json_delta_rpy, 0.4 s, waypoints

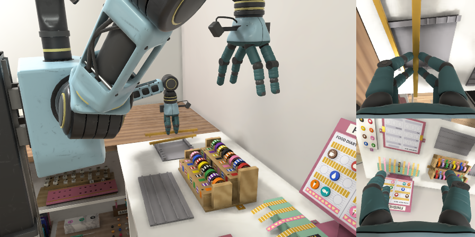R 392 -266 416, 0 0 -100, 0 100 0, 112, tips 19 -66 131, 19 66 131, -19 66 131, -19 -66 131. L 517 361 91, 1 0 -100, -28 -96 0, 6, tips 19 12 130, 19 -11 130, -19 -11 131, -19 12 131. Base. Camera -15 -735 532, 44 85 -30, 88 -47 -3

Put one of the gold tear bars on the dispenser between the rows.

{"right": {"position": {"x": 0.1, "y": 0.0, "z": 0.0}}, "left": {"position": {"x": -0.9, "y": -66.2, "z": 43.4}, "rotation": {"roll": -0.2, "pitch": 0.3, "yaw": -27.9}, "grip": 0.00, "thumb": {"thumb_x": 0.0, "thumb_y": -14.7, "thumb_z": -6.8}, "index": {"index_x": 0.0, "index_y": 23.4, "index_z": -13.0}, "middle": {"middle_x": 0.0, "middle_y": 23.8, "middle_z": -12.9}, "ring": {"ring_x": 0.0, "ring_y": -24.7, "ring_z": -13.4}}}
